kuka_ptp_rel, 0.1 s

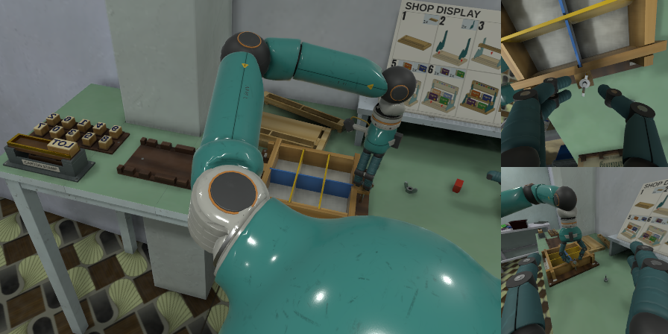R joints 36 46 19 124 108 -64 61, 456 -165 247, 35 93 -7, 94 -35 -1, 126, tips 0 -75 146, 12 74 147, -12 74 147. L joints 122 52 -89 100 -74 81 62, 483 70 95, -1 0 -100, 99 -17 -1, 39, tips 0 29 146, 12 -27 146, -12 -27 146. Torso joints 421. Base. Camera -293 57 691, 72 29 -63, 40 -91 5

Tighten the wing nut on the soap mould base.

R: PTP_REL {A1 0.10, A2 0.08, A3 0.10, A4 0.01, A5 0.07, A6 -0.01, A7 0.07}
L: PTP_REL {A1 0.25, A2 -0.14, A3 -0.80, A4 0.06, A5 -0.01, A6 -0.73, A7 0.03}
L: GRIP(38.9)
